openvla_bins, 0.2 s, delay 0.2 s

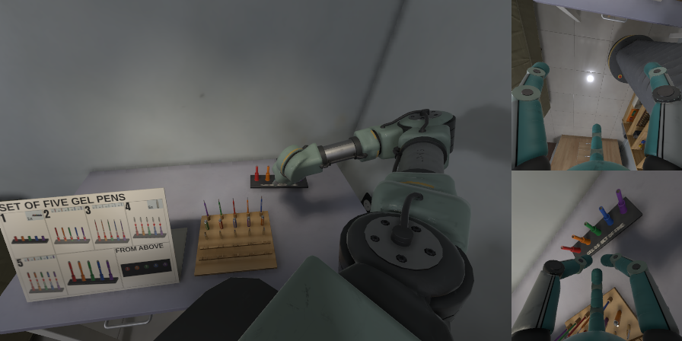R 98 14 745, -1 13 99, 32 94 -13, 16, tips 0 -16 147, 14 8 147, -13 8 147. L -427 245 174, -1 74 67, 71 -47 52, 142, tips 0 82 147, 71 -41 147, -71 -41 147. Base. Head -45 42. Camera 668, 0 -74 -67

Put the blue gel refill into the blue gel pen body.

105 142 109 74 138 144 29 128 128 128 128 128 128 128 128 128 128 128 128 128 128 128 255 128 128 128 128 128 128 128 128 128 128 128 128 128 128
